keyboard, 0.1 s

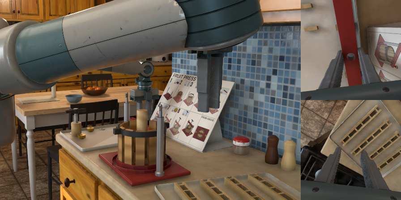R 135 155 795, 0 100 0, 58 0 81, 44. L -24 407 1594, 0 100 0, 85 0 52, 32. Base. Camera 443, 0 18 98, 100 -1 0

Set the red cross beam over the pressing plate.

L> r3 s1 x31
